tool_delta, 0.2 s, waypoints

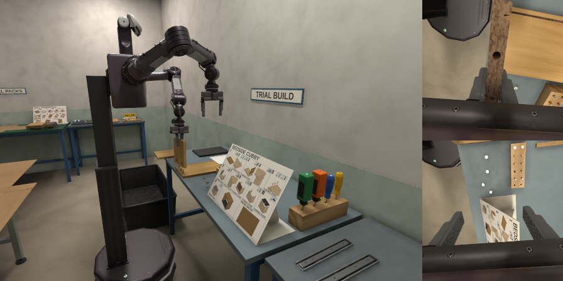R 5 144 1164, 0 100 0, 91 0 41, 90. L -203 360 1334, -1 100 -10, 88 5 47, 16. Base. Camera 556, 0 24 97, 100 0 0

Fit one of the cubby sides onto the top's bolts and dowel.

R500500500500500500500 L502503498495509508484 B500500500
